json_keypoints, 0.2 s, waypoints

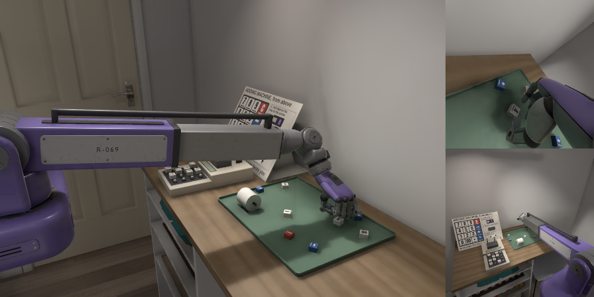R 808 -172 22, -9 -2 -100, 33 -94 0, 15, tips 17 24 104, 17 71 105, 6 36 87, -8 31 79, -18 32 70. Base. Camera 163 -818 558, 40 85 -34, 90 -44 -4
{"arm": {"points": [818.0, -169.0, 141.6, 802.0, -155.5, 22.2, 813.4, -188.4, 22.0], "thumb": [17.3, 24.0, 104.2], "index": [17.0, 71.5, 105.4], "middle": [6.1, 36.0, 86.5], "ring": [-8.5, 31.3, 78.6], "little": [-17.9, 32.4, 70.1]}, "base": [0.0, 0.0, 0.000]}

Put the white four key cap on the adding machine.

{"arm": {"points": [820.5, -168.7, 131.5, 805.7, -158.1, 12.0, 814.5, -184.9, 11.9], "thumb": [17.3, 29.0, 104.2], "index": [18.0, 66.5, 105.4], "middle": [6.0, 36.4, 86.1], "ring": [-8.5, 31.1, 78.2], "little": [-17.4, 32.9, 70.7]}}
